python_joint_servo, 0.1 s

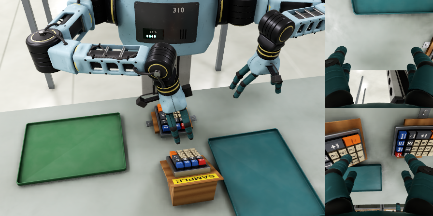R joints 92 20 -84 99 98 -83 -111, 414 40 115, -5 24 -97, -99 -17 1, 96, tips 19 -57 133, 19 55 133, -19 55 134, -19 -54 134. L joints 99 87 -83 142 -72 102 -23, 286 273 134, -9 -2 -100, 18 -98 0, 112, tips 19 66 131, 19 -66 131, -19 -66 131, -19 66 131. Torso joints 658. Base. Camera 1044 -3 781, -72 -1 -70, -1 100 0
right.servo_j([1.604, 0.353, -1.474, 1.726, 1.714, -1.448, -1.935])
right.gripper.move(0.096)
right.move_thumb(0.019, -0.057, 0.133)
right.move_index(0.019, 0.055, 0.133)
right.move_middle(-0.019, 0.055, 0.134)
right.move_ring(-0.019, -0.054, 0.134)
left.servo_j([1.734, 1.516, -1.449, 2.470, -1.255, 1.773, -0.401])
left.gripper.move(0.112)
left.move_thumb(0.019, 0.066, 0.131)
left.move_index(0.019, -0.066, 0.131)
left.move_middle(-0.019, -0.066, 0.131)
left.move_ring(-0.019, 0.066, 0.131)
torso.move(0.658)
base.move(0.000, 0.000, 0.000)

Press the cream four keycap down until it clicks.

right.servo_j([1.629, 0.344, -1.420, 1.519, 1.771, -1.492, -2.114])
right.gripper.move(0.112)
right.move_thumb(0.019, -0.066, 0.131)
right.move_index(0.019, 0.066, 0.131)
right.move_middle(-0.019, 0.066, 0.131)
right.move_ring(-0.019, -0.066, 0.131)
left.servo_j([1.733, 1.517, -1.450, 2.471, -1.257, 1.772, -0.402])
